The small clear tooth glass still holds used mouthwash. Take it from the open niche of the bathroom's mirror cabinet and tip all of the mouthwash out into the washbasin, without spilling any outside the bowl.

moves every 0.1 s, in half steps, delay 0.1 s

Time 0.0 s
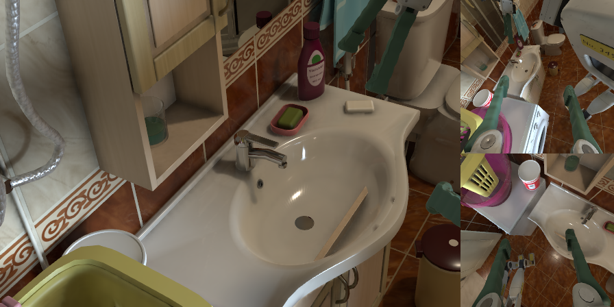C540 R541643469457589487484506598124e646562509 L560627366510557582585538463124e579613238

hold
R499500497498500499500
R498502495496502499500e488508514
R496502490493502495500e480514524
R494502487490502494500e474516526
R493504480487504490500e465520533
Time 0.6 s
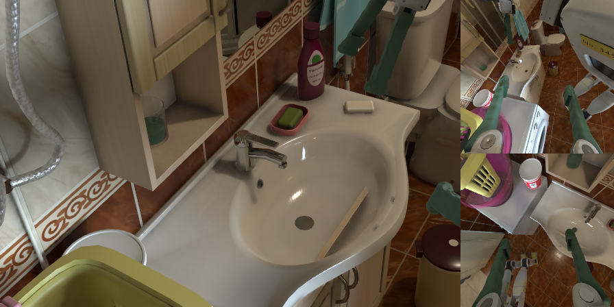C540 R540643467459590483485512598124e642565513 L560627366510557582585538463124e579613238

R490506470480506486500e449526542
R488508461473508481500e432540552
R487508452468510477500e422548555
R484508448465512473500e423540542
R484506448462512470500e430534530
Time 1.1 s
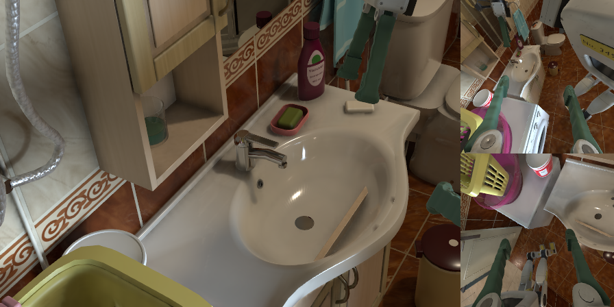C540 R537645456474589463499538592124e623575525 L560627367510557581585538463124e579613238

R487504447463510468500e435536528
R488502448463510468500
R487500452463510468500
R488500454463508468500
R487498456463506468500
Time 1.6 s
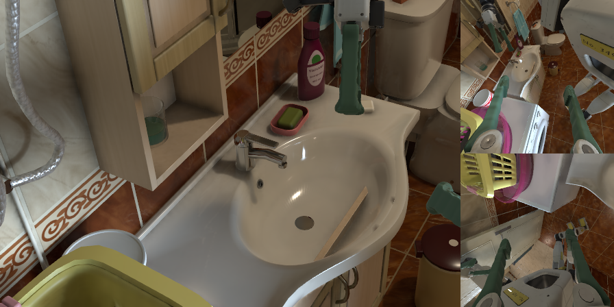C540 R534645443494578437521562575124e609584531 L560627366510557582585538463124e579613238

R487496458464506466500
R488496461464506466500
R486496464463506468500
R487494469462506470500
R488492471462506470500
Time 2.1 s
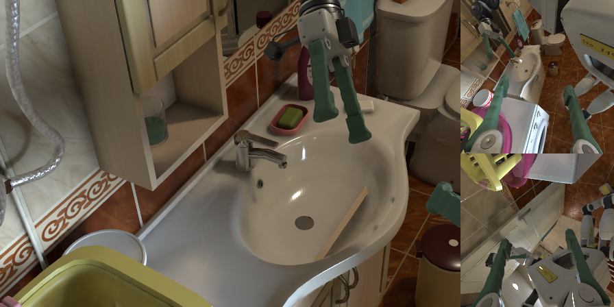C540 R530644431512548413549573547124e593610538 L560627366510557581585538463124e579613238

R486492475462506470500
R485492477461506469500
R485494483461506469500
R483494489462506470500e494598498
R484492491462504472500
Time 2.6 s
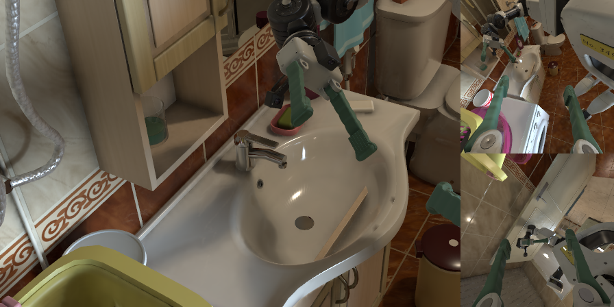C540 R526642426516513402571568521124e589633540 L560627366510557582585538463124e579613238

R485494494462506472500
R484496498461506469500
R484496502461506469500
R483498504462506472500
R484500507462506472500
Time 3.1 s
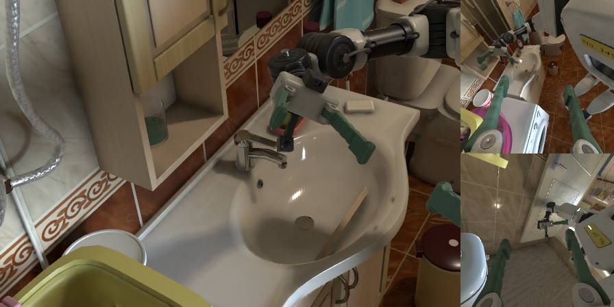C540 R521641426508470405589545493124e593670532 L560627367510557582585538463124e579613238

R483500510460506471500
R482500512461504469500
R483502515460504471500
R483504517460504471500
R482504519460504471497
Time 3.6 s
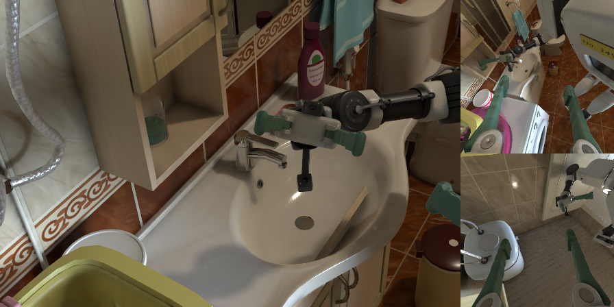C540 R516641430490437423597512478124e603699514 L560627367510557581585538463124e579613238

R481504520460504471500
R482506523459502473495
R481508525459502473500
R478508528457502472500
R480508529457500474500
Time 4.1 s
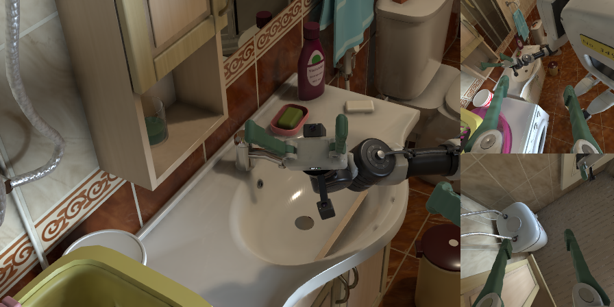C540 R511643437469418452595476479119e615717490 L560627367510557581585538463124e579613238

R480510529458500475495
R477512532458500477500
R476514533456498476500
R475514535455498478500
R474516537455498478495
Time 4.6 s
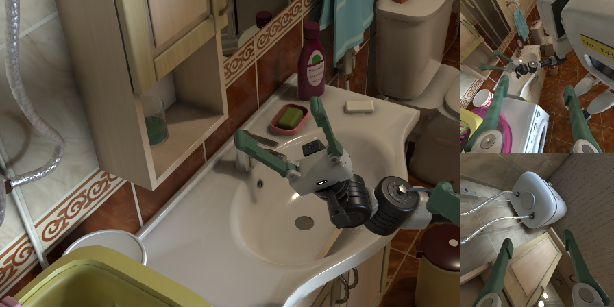C540 R505646446449415487586449496114e623726463 L560627367510557581585538463124e579613238

R472518538455498478500e509510418
R471520540456498480500e504506420
R470522542455496482500e498500418
R470524544454496481495e494498433
R468528543454496481500e488498454
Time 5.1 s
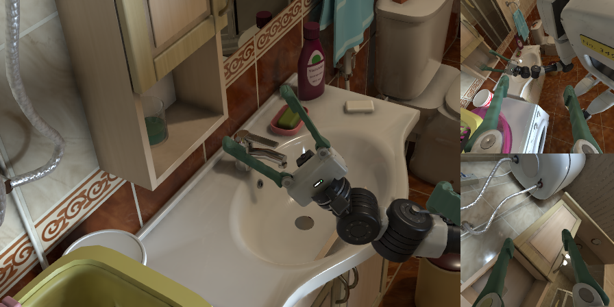C540 R496652457434428519575438524104e624727442 L560627366510557582585538463124e579613238

R465530544453498483500e481498467
R464532546453498483500e474498479
R464538546453496483495e469500481
R464540546452496485500e463500485
R464540548452498485497e457498483
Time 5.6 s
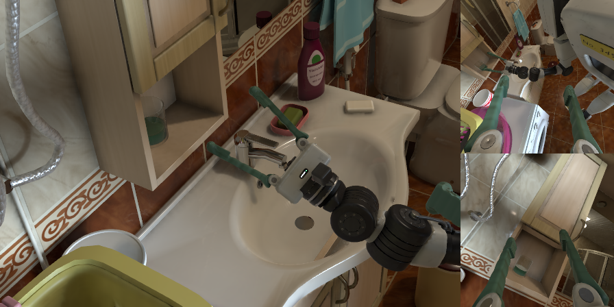C540 R486662470423453544564445554099e616727436 L560627366510557582585538463124e579613238

R462542547452498485500e454494480
R463546543452498485500e452494481
R466546542451498487500e449494497
R468546541451498489500e447494505
R469544539452498490500e444492499
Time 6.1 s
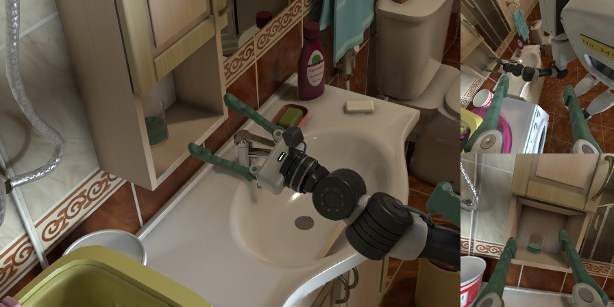C540 R476674482418486556557469576096e603726435 L560627366510557582585538463124e579613238

R478534528463498490497e455494499
R491516512483500495500e476496501
Re492498499
R500498500
hold
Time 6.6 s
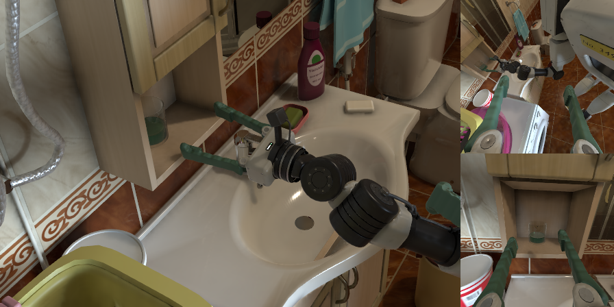C540 R473679486418499557556480581093e597725435 L560627366510557582585538463124e579613238

hold
hold
R492514510484498496500
R483528515468498494500e467490502
R484528513469498496500e467490506
R487520510475500497500e475494499
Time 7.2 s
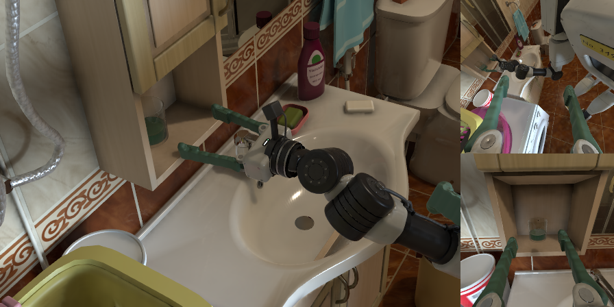C540 R471682488417509555554490583093e593723436 L560627366510557582585538463124e579613238

R493512506484500496500
R497504501492500499500
hold
R499504502498500499500
R499504504496500499500
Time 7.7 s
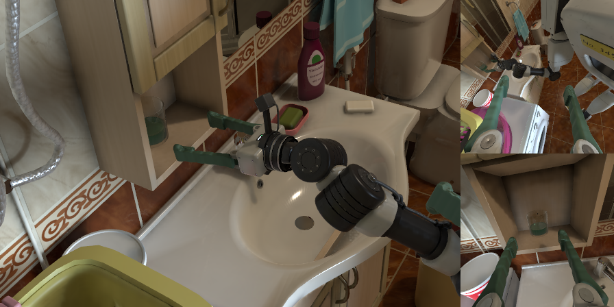C540 R470685489417516554554498584093e590723435 L560627366510557582585538463124e579613238

R499502502496500500500
hold
hold
R488502508
R476504516
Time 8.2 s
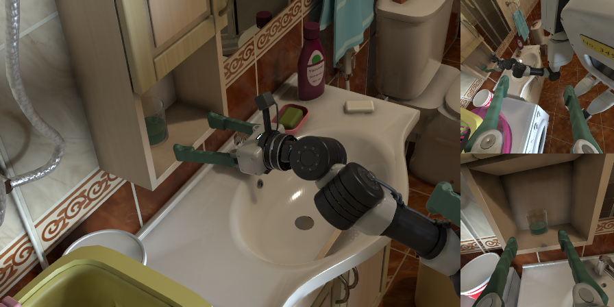C540 R469685489417517553554500584093e589722435 L560627366510557582585538463124e579613238

R464506526
R454508533500502500500
R448510538
R446508539
R446508539
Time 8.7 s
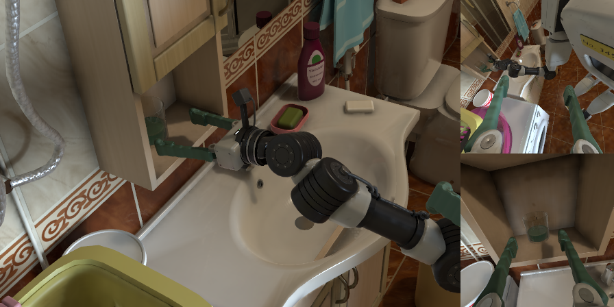C540 R457688498418517554555500583093e580720443 L560627366510557582585538463124e579613238

R450506534
R458504531e468486511
R464504525e469484492
R472502517e474486485
R480500512e478488489
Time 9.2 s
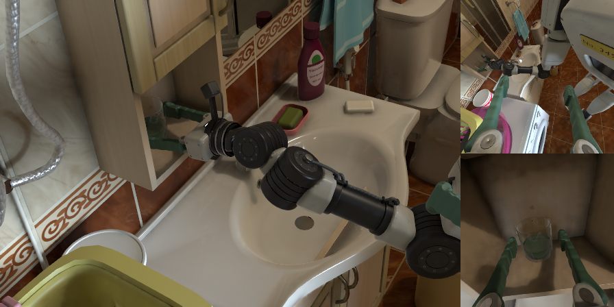C540 R445689507418517554555500583093e571716444 L560627367510557582585538463124e579613238

R489502506e490494494
hold
hold
R502500501500500500460
hold
hold
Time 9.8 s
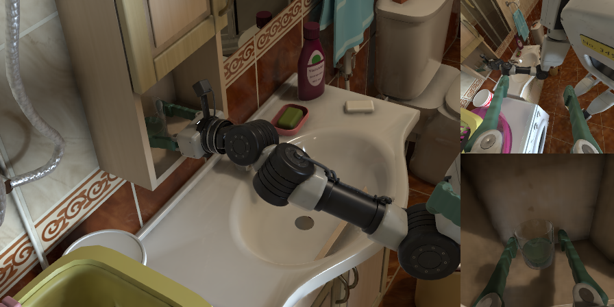C540 R443689508418517554555500583093e570715443 L560627366510557582585538463124e579613238

hold
hold
hold
hold
hold
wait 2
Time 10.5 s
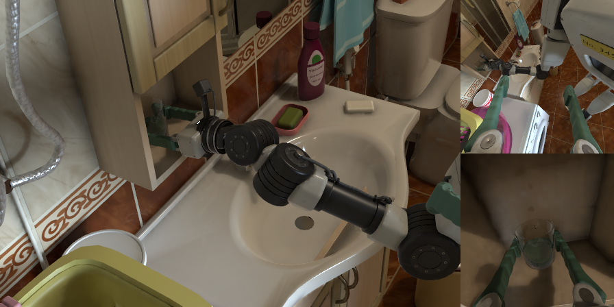C540 R443689508418517554555500583068e570715443 L560627366510557582585538463124e579613238

R500500500
R500496500
R500490500
R500482500
R500478500
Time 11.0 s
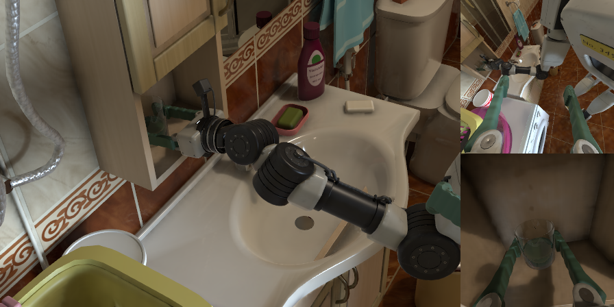C540 R443688508418517554555500583068e569715443 L560627367510557582585538463124e579613238

R500484500
hold
hold
R509498493
R524498484
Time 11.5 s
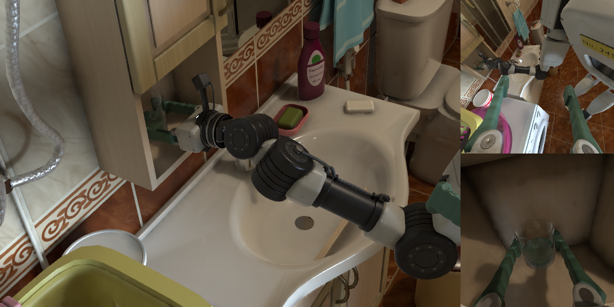C540 R443685508418517554555500583068e569714442 L560627367510557582585538463124e579613238

R539498472
R551498464
R562498458e546520471
R572498455e552520471
R573498452e556522488
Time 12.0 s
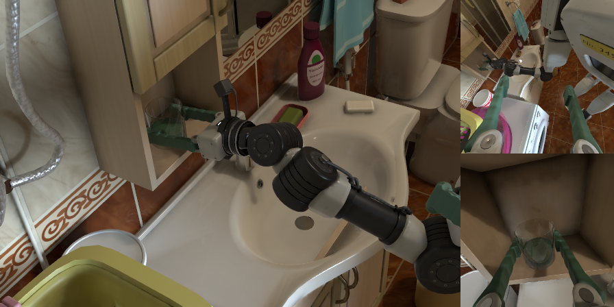C540 R457685499418517554555500584068e580719435 L560627366510557582585538463124e579613238

R574500454e559522504
R581508476e566522511
R586516500500502500500e576522520
R590530527500506500500e589522531
R592544550500510500500e599518537
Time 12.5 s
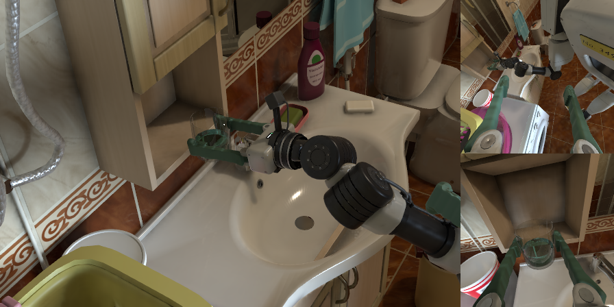C540 R477687492418517554555500583068e596725437 L560627366510557582585538463124e579613238

R590554560500512500500
R587558563500514500500
R584560564500518500500
R581564562501520498500
R578570563501522498500
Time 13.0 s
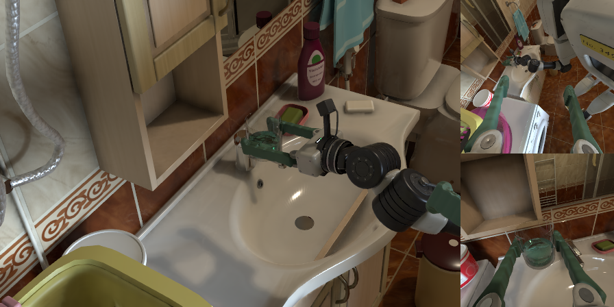C540 R503703509426517565566501575068e628727447 L560627367510557582585538463124e579613238

R576570563500522500500
R576572563504522495500e553490508
R574572562509520488500
R574572562512516481500
R575576560513512473500
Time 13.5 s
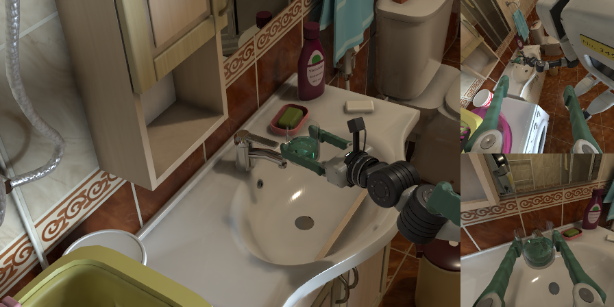C540 R522721525440517578578495562068e640725449 L560627367510557582585538463124e579613238

R571578559513508467500
R566578556513504462500
R555576550513500458500e526490521
R546568542511494455500e523490524
R533556530509490456500e522488532
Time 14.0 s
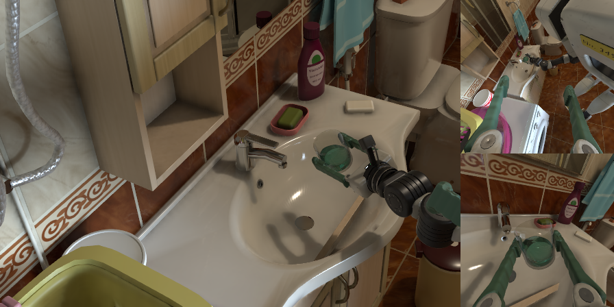C540 R540743541451523584575461554068e650721454 L560627367510557582585538463124e579613238

R523542524509488456500e517488539
R513526516508488458500e511490537
R505514509507486460500
R500504504508486462500
R499498504509486467500
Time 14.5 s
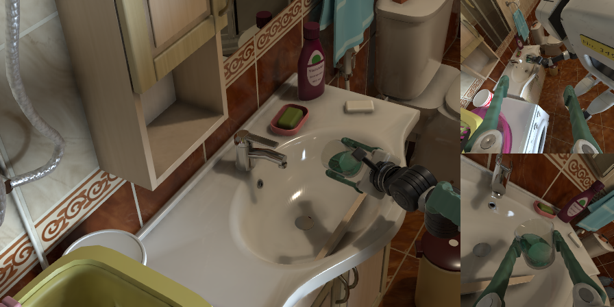C540 R546754547454536581542429556068e655718465 L560627367510557582585538463124e579613238

R497496501510488470500
R495496502511488472500
R495496502511488472500
R495494502513486473500
R493492501515486474500e498494527
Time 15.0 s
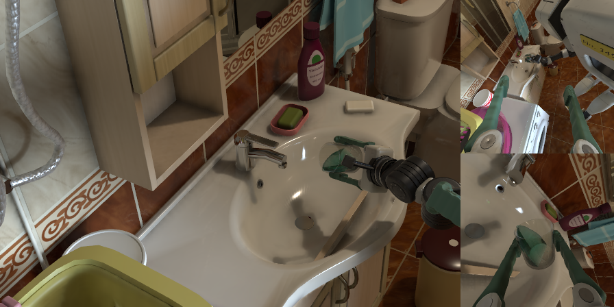C540 R545753548455541579513415551068e654717471 L560627367510557582585538463124e579613238

R491492501515486474500
R493490501515488474500
R492488499515488474500
R490488498515486474500
R490488498515486474500
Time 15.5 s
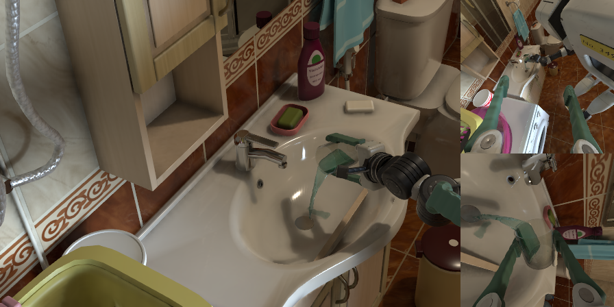C540 R543751548455541580487409539068e653716475 L560627367510557582585538463124e579613238

R492488499515486474500
R488488497515486474500e491494522
R487490495516486470500e489496523
R487490495518484466500
R488490493518484466500
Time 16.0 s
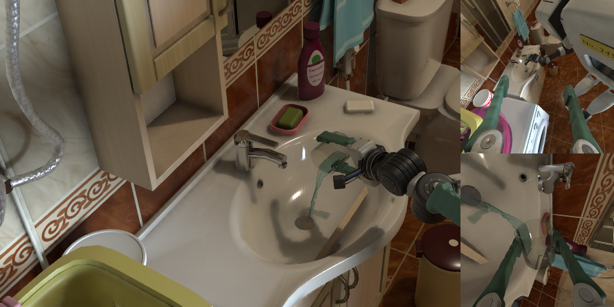C540 R540748547455541579455413519068e649715482 L560627367510557582585538463124e579613238

R488490493517484468500
R490494492516486472500
R492496493514488475500
R493496495512490481500
R494496498507494488500
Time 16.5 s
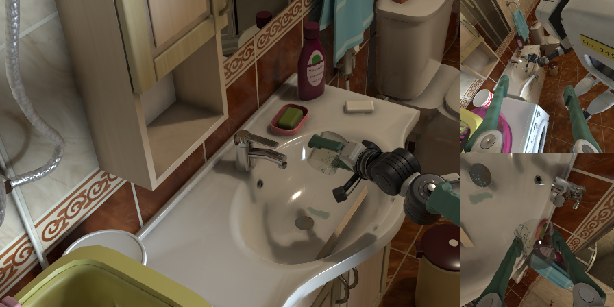C540 R537746545455541579432427499068e646715484 L560627367510557582585538463124e579613238

R496498499502496494500
R501500498501498498500
hold
hold
hold
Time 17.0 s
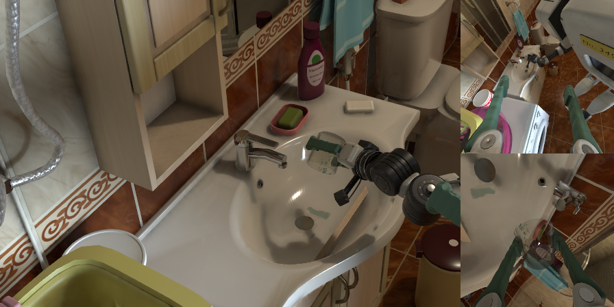C540 R536746545455541579429430495068e646715485 L560627367510557582585538463124e579613238

R501500503498504506500
R503500503493506512500
R507502505489510522500e510498497
R510504506485514526500e511498494
R512502507480518533500e514500486
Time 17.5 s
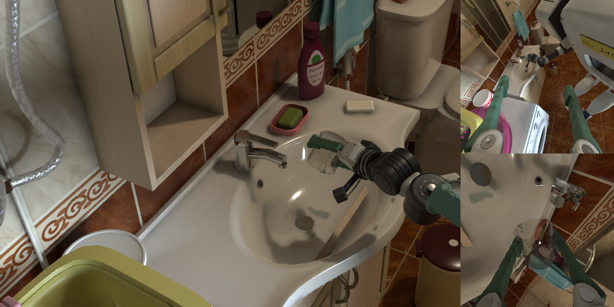C540 R537746546455541579438422504068e648715483 L560627367510557582585538463124e579613238

R512498503477520541500e515504478
R509486495475522546500e510510470
R502470484474524548500e500514463
R492456471474524548500e488518459
R484448464474522548500
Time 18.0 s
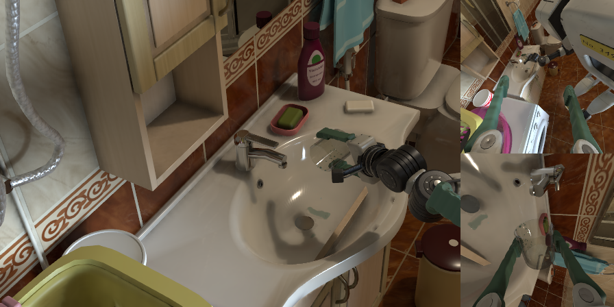C540 R539742544454541579478409534068e649718475 L560627367510557582585538463124e579613238

R473438455473518547500
R463428447472514549500
R452420438474510550500
R443416432476506551500
R433418430478502549500e446518463
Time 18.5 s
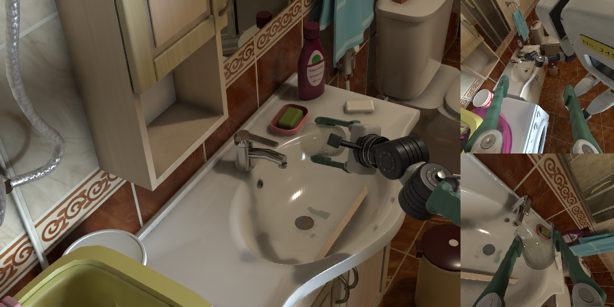C540 R529723529446539575525423558068e637724460 L560627367510557581585538463124e579613238

R428422432481498548500
R423426435480494546500
R416428434479492543500
R415432434477492541500
R412438435476490538500
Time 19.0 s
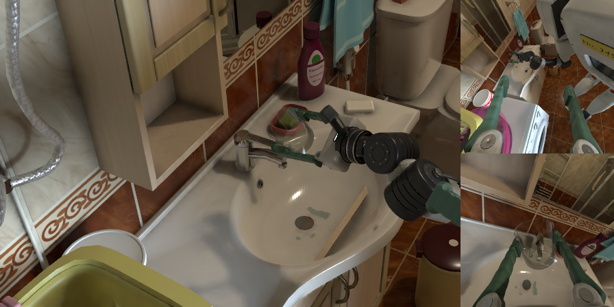C540 R511704513431528567549451572068e624727454 L560627367510557581585538463124e579613238

R407444437475490535500e429500495
R402448437474492533500e421496488
R401456441473496530500e410490473
R398464448473498524500e407484469
R394476475481498514500e410480492
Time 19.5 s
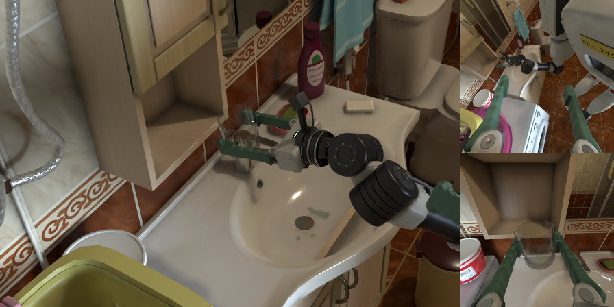C540 R482688494419518556555492583068e596725446 L560627367510557581585538463124e579613238

R396486508491498507500e419476519
R408498537e437480539
R422502551e452480545
R438504546
R452506535e472488510
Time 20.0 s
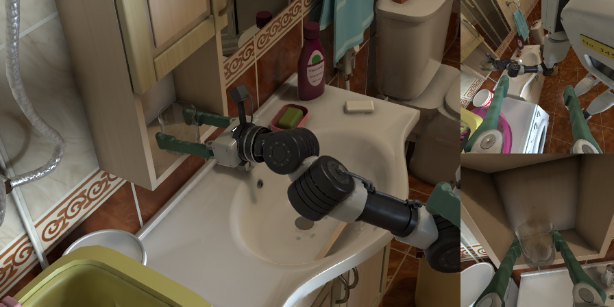C540 R455685499418517554555500583068e578719453 L560627367510557582585538463124e579613238

R464508526e475492486
R474508522e480492475
R481510516e488494476
R487510512e492496482
R493510506e496498483
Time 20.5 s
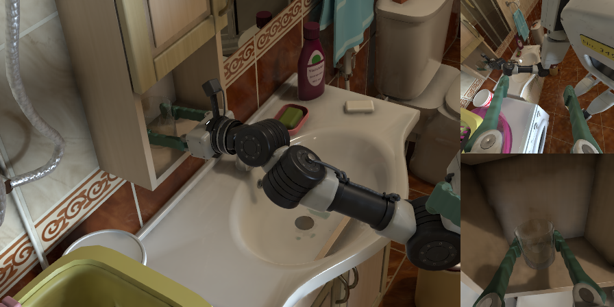C540 R447688505418517554555500584068e573717448 L560627367510557582585538463124e579613238

R499508504e498500484
R501504503e500500489
hold
hold
hold
